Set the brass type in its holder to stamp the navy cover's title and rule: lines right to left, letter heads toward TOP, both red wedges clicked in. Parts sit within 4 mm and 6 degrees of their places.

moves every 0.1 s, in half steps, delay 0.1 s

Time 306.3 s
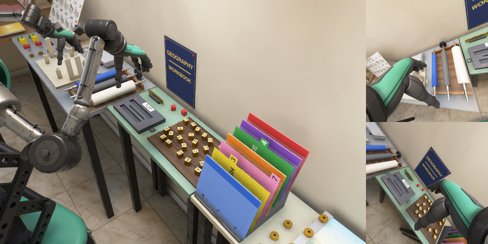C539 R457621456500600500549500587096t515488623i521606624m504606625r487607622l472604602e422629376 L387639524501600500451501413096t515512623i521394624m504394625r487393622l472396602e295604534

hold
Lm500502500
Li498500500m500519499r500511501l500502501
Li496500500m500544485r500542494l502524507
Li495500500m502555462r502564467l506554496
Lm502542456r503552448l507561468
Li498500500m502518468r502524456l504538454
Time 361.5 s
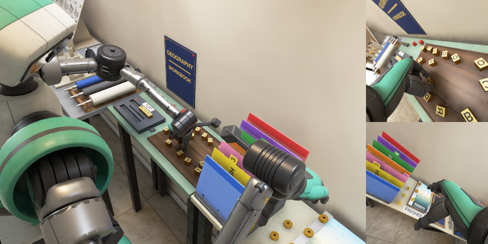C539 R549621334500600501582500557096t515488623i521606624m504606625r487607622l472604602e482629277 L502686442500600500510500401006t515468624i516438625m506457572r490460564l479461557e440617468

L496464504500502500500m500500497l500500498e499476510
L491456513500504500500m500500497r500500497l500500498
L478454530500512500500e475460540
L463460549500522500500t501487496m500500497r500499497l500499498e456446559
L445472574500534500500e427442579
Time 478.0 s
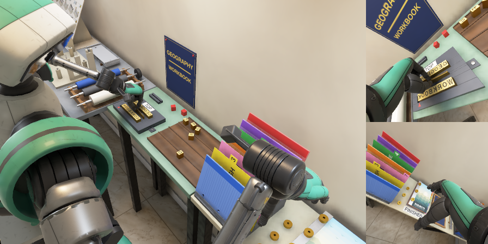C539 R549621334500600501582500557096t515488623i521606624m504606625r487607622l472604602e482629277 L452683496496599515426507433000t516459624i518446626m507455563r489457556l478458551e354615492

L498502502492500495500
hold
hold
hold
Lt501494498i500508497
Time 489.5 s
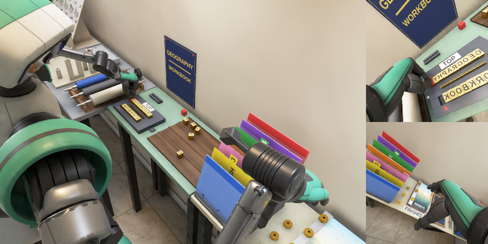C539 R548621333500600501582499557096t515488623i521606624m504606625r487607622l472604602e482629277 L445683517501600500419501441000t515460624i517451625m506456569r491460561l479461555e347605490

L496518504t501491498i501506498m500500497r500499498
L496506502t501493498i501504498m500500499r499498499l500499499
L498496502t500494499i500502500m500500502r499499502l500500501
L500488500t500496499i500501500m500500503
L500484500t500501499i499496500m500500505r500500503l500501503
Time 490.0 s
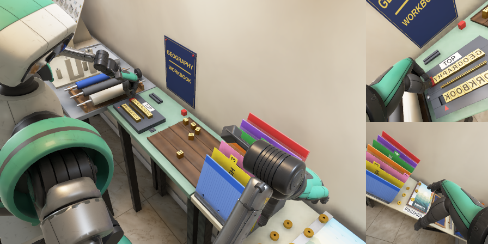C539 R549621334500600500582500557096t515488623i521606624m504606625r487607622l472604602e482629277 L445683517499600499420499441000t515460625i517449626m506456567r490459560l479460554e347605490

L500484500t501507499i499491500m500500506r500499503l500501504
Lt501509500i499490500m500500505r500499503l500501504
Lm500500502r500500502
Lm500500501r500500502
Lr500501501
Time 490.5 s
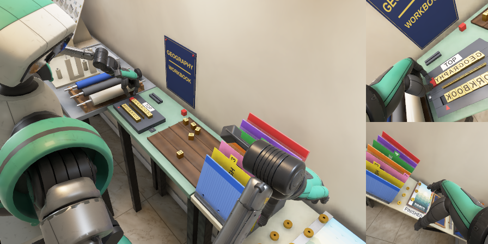C539 R549621334500600501582500557096t515488623i521606624m504606625r487607622l472604602e482629277 L445680517500600500420500441006t515468625i516439626m506456574r490459564l478461559e346604489

L500498498t500501500i500499500r500501501
L510494495502508502500t500503500i500496500r500501501
L527488490506520504500
L553486480512542505500i499497500
L578486468517560507500
L603490461525580508500e568552523
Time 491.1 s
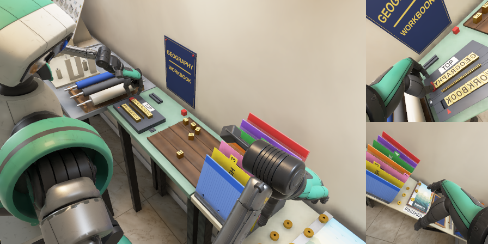C539 R548621334500600501582500557096t515488623i521606624m504606625r487607622l472604602e482629277 L450678515498600504412500453011t515471625i516435626m506456574r490460566l478461559e349607491

L619496452530594506500e586554524
L627498449534604500500
L625504449534604494500
L619504454531600486500
L609510458527594482500
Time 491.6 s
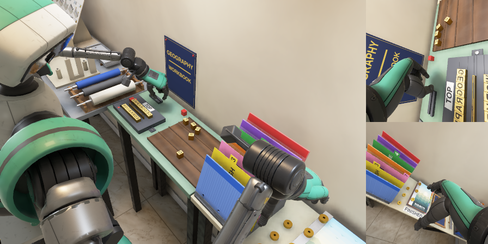C539 R549621334500600501582500557096t515488623i521606624m504606625r487607622l472604602e482629277 L480677505509595529405500530011t515471625i515435626m506456574r490460566l478461559e370620496

L586520468521576482500
L565528477515556485500
L535530487507534491500
L516522495504518496500
L504512500
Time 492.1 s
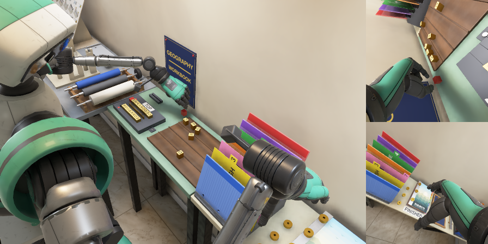C539 R549621334500600501582500557096t515488623i521606624m504606625r487607622l472604602e482629277 L501682497538587530438500578011t515471625i515435626m506456574r490460566l478461559e388629494

hold
hold
hold
L500506500
L500512500500502500500
L500518500
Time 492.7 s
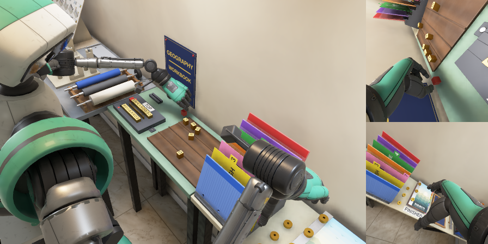C539 R549621334500600501582500557096t515488623i521606624m504606625r487607622l472604602e482629277 L502684497540587530440500580011t515471625i515435626m506456574r490460566l478461559e388630493

L500518500
L500518500
L500514500t500496500i501504500
L500508500t500494500i501506500
Lt500494500i501506500
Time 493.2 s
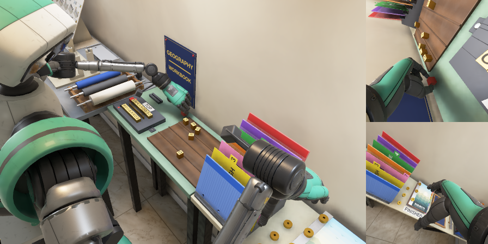C539 R549621334500600501582500557096t515488623i521606624m504606625r487607622l472604602e482629277 L502688497540587530440500580011t515471625i515435626m506456574r490460566l478461559e389632492

Lt500497499i500503499
Lt501493497i501507497m500500499r500500499l501500499
Lt501489496i501511496m500500497r500500497l501499497
Lt501487496i501512496
L500490500t501488497i502511497m500500497r500500497
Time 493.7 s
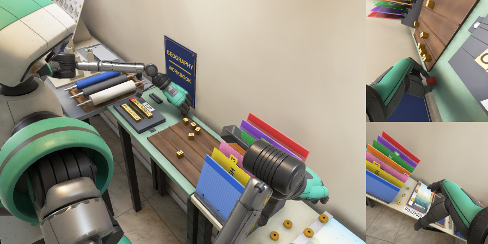C539 R549621334500600501582500557096t515488623i521606624m504606625r487607622l472604602e482629277 L502688497540587530440500580006t515469624i516438625m506456573r490460565l479461558e389632492

L500478500m500500497r500500497l501500498
L500462502m500500497l500500498
L494454502500496500500m500500497r500500497l500500498e489476511
L480448503500486500500m500500497l500500498
L462452505500472500500m500500497r500499497l500499498
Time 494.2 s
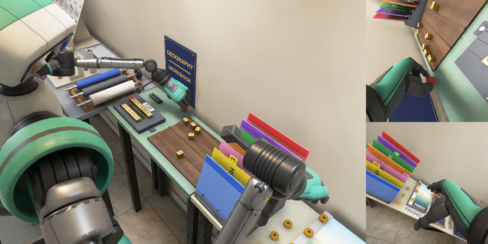C539 R549621334500600501582500557096t515488623i521606624m504606625r487607622l472604602e482629277 L502682497540587530440500580006t515468624i516438626m506456569r490460560l479460554e388629493

L434464509500454500500
L411476510500438502500i501512496m500500497r500499498l500499498
L391488512500426502500e397474493
L385494514500418500500
L381498518502412500500m500499498r499499499l500499499
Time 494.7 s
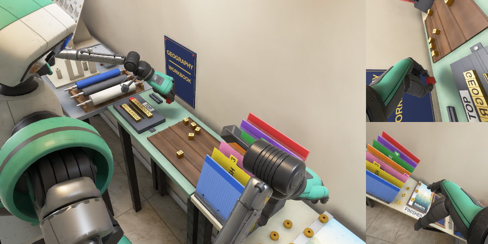C539 R549621334500600501582500557096t515488623i521606624m504606625r487607622l472604602e482629277 L483674500523587544412499548006t515468624i515438625m507456564r490459557l478459552e369621495

L381496520502412500500
L381498520502412500500
L381500522500412502500
L391508522500420502500
L407518519500432502500
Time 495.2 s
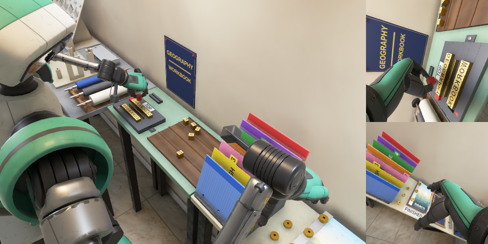C539 R549621334500600501582500557096t515488623i521606624m504606625r487607622l472604602e482629277 L452674505488587548403500476007t515468624i515438625m507455562r490458556l478458551e352612492

L433530513500450504500
L455536509500468504500
L476536506500484502500
L490528503
L498516500500498502500
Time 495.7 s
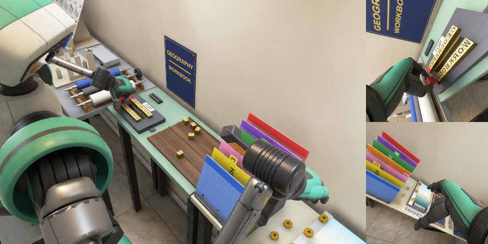C539 R549621334500600501582500557096t515488623i521606624m504606625r487607622l472604602e482629277 L436680507471587540419500441007t515468624i515438625m507455562r490458556l478458551e350611491

hold
hold
hold
L502502496
L504506494500498500500
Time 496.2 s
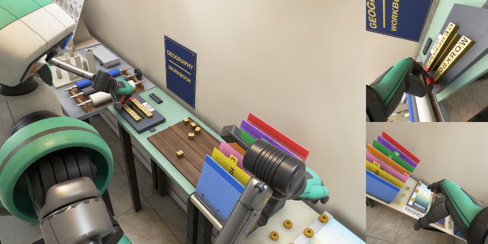C539 R549621334500600501582500557096t515488623i521606624m504606625r487607622l472604602e482629277 L436683508470587540420499441007t515468624i515438625m507455562r490458556l478458551e351613491

L504508496
L502506500
L500506500
L500510500
L500512500
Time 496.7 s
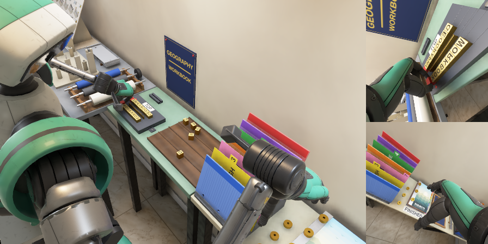C539 R549621334500600501582500557096t515488623i521606624m504606625r487607622l472604602e482629277 L436684507469586540420499440007t515468624i515438625m507455562r490458556l478458551e352615491

L500510500
hold
L500502500
hold
hold
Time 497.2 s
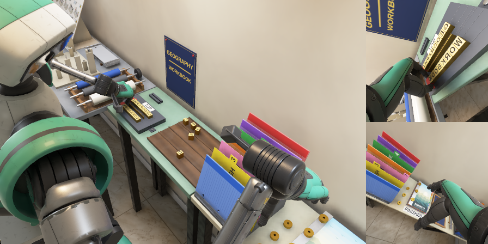C539 R549621334500600501582500557096t515488623i521606624m504606625r487607622l472604602e482629277 L436686507469586540420499440007t515468624i515438625m507455562r490458556l478458551e352616491

Lt501494499i501505499
Lt500499500i500500501
Lt500501500i500499500
Lt500501500i500498500
Lt500502499i500497499
Lt500502500i500496500
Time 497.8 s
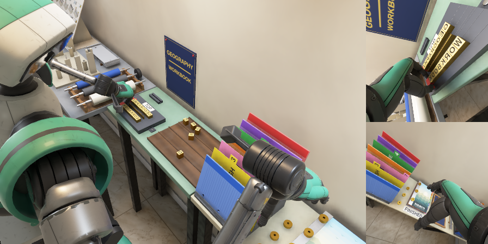C539 R549621334500600501582500557096t515488623i521606624m504606625r487607622l472604602e482629277 L436686507469586540420499440009t515471625i515438625m507455562r490458556l478458551e352616491

Lt500503499i500495500
Lt500502500i500495501
L498498502492500495500
L496492504477500482500i500496500
L495486508464500472500i500497500
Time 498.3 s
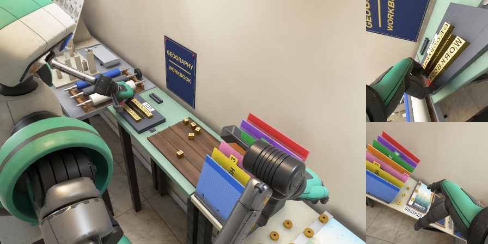C539 R549621334500600501582500557096t515488623i521606624m504606625r487607622l472604602e482629277 L436686507470588538420499440014t515474624i515434625m507455562r490458556l478458551e352615491

L495484508460500469500i500499500m500500502r500501501l500501501
L495482508460500469500i500501500m500501506r501503503
L495484508460500469500i500502500m500500507r500501506l501502505
L497486508468500476500t500495500i500504500m500501510r500500509l501502508
L498492506483500487500i500504500
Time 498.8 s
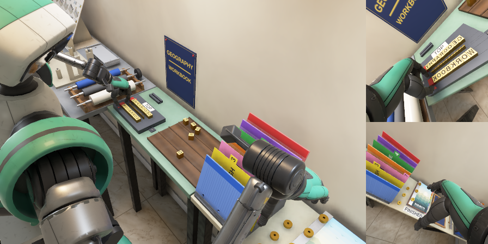C539 R549621334500600501582500557096t515488623i521606624m504606625r487607622l472604602e482629277 L436683507494600507420499441015t515474624i515432625m507456567r490460559l478460552e342597487

Lt500495500i500504500r500500504
Lt500496500i500504500
Lt500496500i500504500
Lt500496500i500504500
Lt500496500i500505500
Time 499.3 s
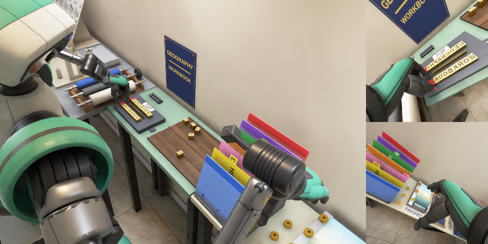C539 R549621334500600501582500557096t515488623i521606624m504606625r487607622l472604602e482629277 L436682508500600500419500441005t515467624i515438625m507456574r490460566l478461559e341594486

Lt500495500i500505500
Lt500495500i501505500
Lt500495500i501505500
Lt500495500i501505500
Lt500499500
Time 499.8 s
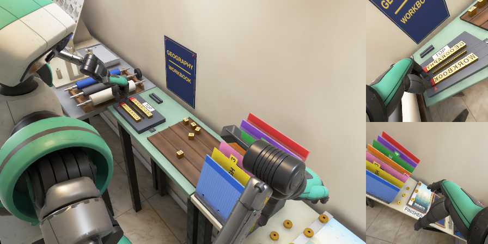C539 R549621334500600501582500557096t515488623i521606624m504606625r487607622l472604602e482629277 L436682508500600500419500441000t515460625i516445626m507456574r490460566l478461559e341594486

L500502500t501494498i501506498m500500499r500500499l501500499
L500506500t501489496i502510496m500500497r500500497l501500497
L498512500t501490497i501508497
L498518500t500495499i500504499m500500497r500500497l501500497
L496526500t501491497i501508497m500500497r500500497
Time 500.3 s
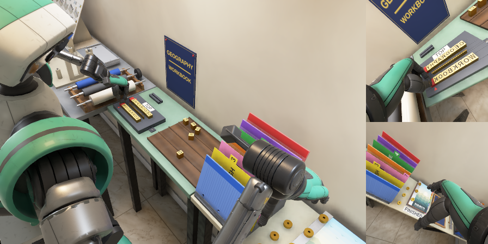C539 R549621334500600501582500557096t515488623i521606624m504606625r487607622l472604602e482629277 L436683508500600500419500441000t515458624i517448625m507456572r490460564l479461557e341595486

L494532504t501488496i502511496m500500497l500500498
L496534504m500500497r500500497l500500498
L498536504t501493497i501508497m500500497l500499498
L498530502r500499498
L498518502l500499500
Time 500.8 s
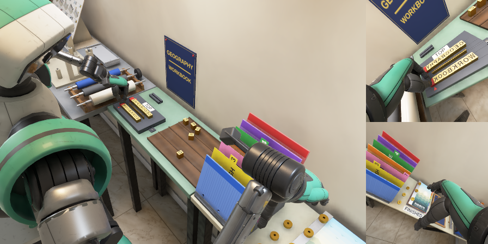C539 R548621333500600501582499557096t515488623i521606624m504606625r487607622l472604602e482629277 L436683508501600501419501441000t515458624i517447626m507456567r490460560l479461554e342595486

L498508500t501492498
L498496500r500499500
L498488500t501493498i501506498m500500501r500499501l500500501
L500484500t501501499i500500499m500500504r500500502l500500502
L500486498t501509500i499493500m500500506l500500503
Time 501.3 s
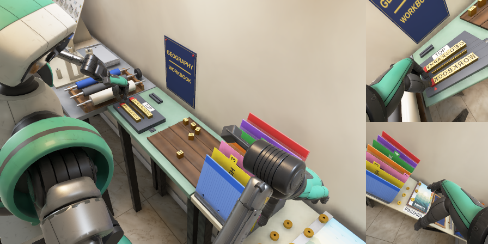C539 R549621334500600500582500557096t515488623i521606624m504606625r487607622l472604602e482629277 L436683508499600499419499441000t515457624i517447626m507456566r490459559l479460554e341594486

L500492498t500511500i498491500m499500506r500500502l500500503
Lr500500502l500500503
Lm500500502
Lr500500502
L498498500t501502500i500497500r500500502
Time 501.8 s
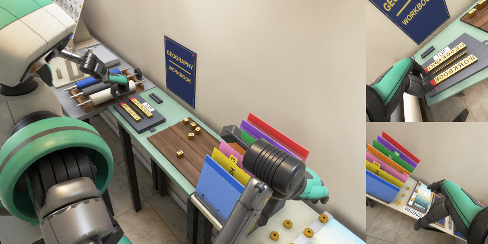C539 R549621334500600501582500557096t515488623i521606624m504606625r487607622l472604602e482629277 L436680508500600500419500441005t515468624i515439625m506456574r490459562l478460558e341593485

L486490499502504496500t500507500i499492500l501501501e485484487
L470480500505510492500t500513500i500487500r500500502
L438464500511522483500t500515500i500485500r500501501
L412452500514532475500r500501501
L396446497514536471500
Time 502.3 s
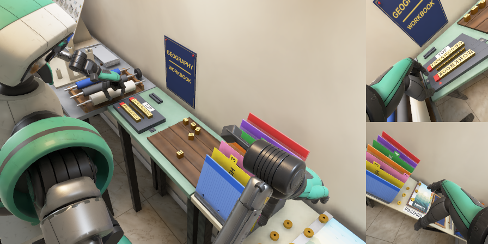C539 R549621334500600501582500557096t515488623i521606624m504606625r487607622l472604602e482629277 L428675508508600505414509450027t515482624i515424626m507456574r490459565l479461559e336585480

L397450495512536469500
L420460498508528475500
L448474500505518486500
L476488502502510494500
hold
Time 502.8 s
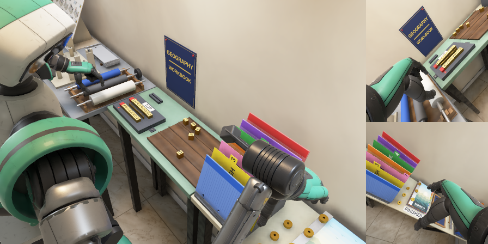C539 R548621334500600501582500557096t515488623i521606624m504606625r487607622l472604602e482629277 L409665507529595509409531472032t515486624i515421625m506456574r490460566l479461559e325571460

hold
hold
hold
L500498500
hold
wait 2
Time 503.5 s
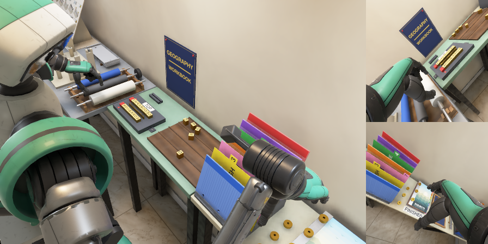C539 R549621334500600501582500557096t515488623i521606624m504606625r487607622l472604602e482629277 L409665508529595509409531473032t515486624i515421625m506456574r490460566l479461559e326570459

hold
hold
hold
hold
hold
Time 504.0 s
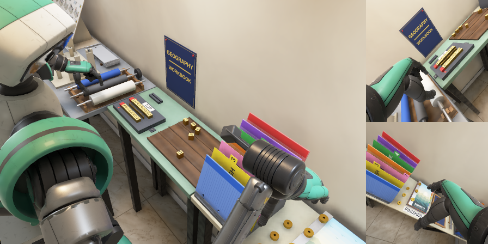C539 R549621334500600501582500557096t515488623i521606624m504606625r487607622l472604602e482629277 L409665508529595509409531473032t515486624i515421625m506456574r490460566l479461559e326570459

hold
hold
hold
hold
hold
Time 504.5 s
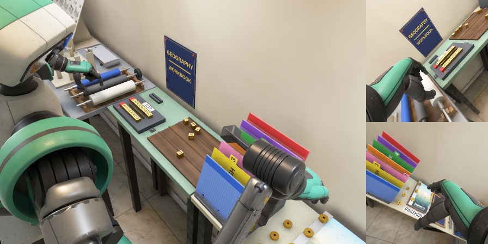C539 R549621334500600501582500557096t515488623i521606624m504606625r487607622l472604602e482629277 L409665508529595509409531473032t515486624i515421625m506456574r490460566l479461559e326570459

done
